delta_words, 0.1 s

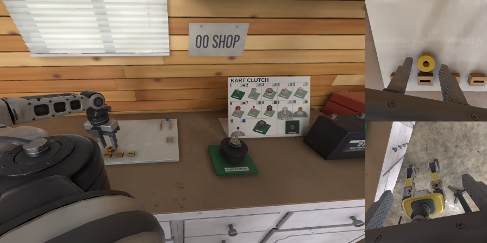R 285 16 15, 0 100 0, 64 0 -77, 110. L -314 406 439, 0 100 -1, 99 0 -15, 43. Base. Head 50 33. Camera 449, 0 54 84, 100 0 0

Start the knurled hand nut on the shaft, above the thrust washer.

L down 13 tipaway 0 B500500500
